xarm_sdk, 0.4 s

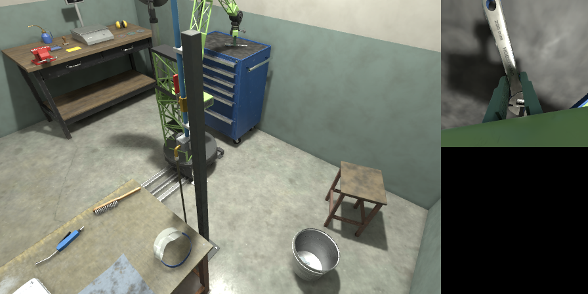R 657 73 984, 0 -1 -100, -72 -69 1, 24. Base. Camera -1062 -1362 1744, 55 51 -66, 69 -73 1
arm.set_servo_cartesian([656.9, 73.0, 983.7, 179.7, -0.2, -46.2])
arm.set_gripper_position(193)
base.move(0.0, 0.0, 0.0)

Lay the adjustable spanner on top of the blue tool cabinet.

arm.set_servo_cartesian([657.2, 72.9, 962.0, 179.8, -0.2, -46.2])
arm.set_gripper_position(104)
base.move(0.0, 0.1, 0.0)
